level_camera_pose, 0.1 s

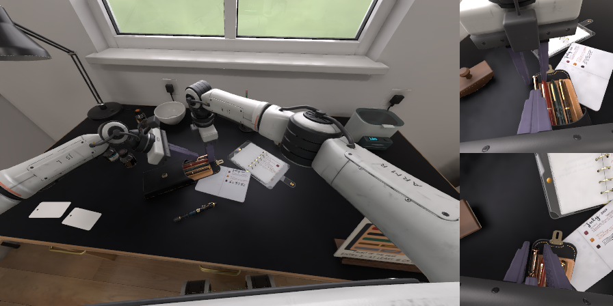R -81 466 406, 1 100 1, 39 0 -92, 29. L -137 447 383, 66 70 28, 39 0 -92, 0. Base. Camera 483, 0 74 67, 100 0 0
R480616351501600501539500408029 L466612346566570528539500408000 B500500500

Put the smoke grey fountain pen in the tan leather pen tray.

L469612347566570528539500408000
